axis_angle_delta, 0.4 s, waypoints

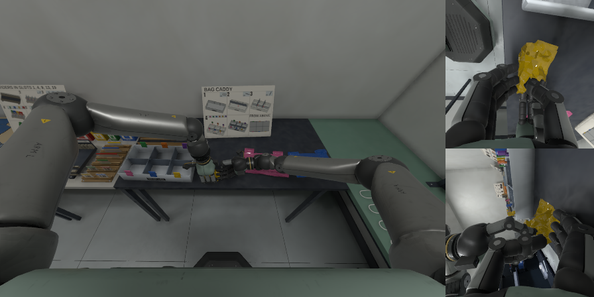R 532 31 832, 0 98 -21, 0 -21 -98, 18, tips 0 27 111, 23 64 147, 0 63 147, -23 62 147. L 495 56 808, 4 -13 -99, 100 0 4, 0, tips 0 11 145, 23 -11 147, 0 -7 146, -23 -10 147. Base. Head 0 49. Camera 133 -1 1430, 66 0 -75, 0 -100 0

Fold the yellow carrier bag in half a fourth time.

right position: 0.0 0.0 -0.2; rotation: -0.37 0.92 0.11 0.1; gripper: 2.0; thumb: 0.0 0.0 0.0; index: 0.0 0.2 0.0; middle: 0.0 0.3 0.0; ring: 0.0 0.4 0.0
left position: 1.5 -0.1 0.1; rotation: 0.00 1.00 0.00 14.1; thumb: 0.0 -0.3 -0.1; index: 0.0 0.0 0.0; middle: 0.0 0.4 -0.1; ring: 0.0 0.0 0.0
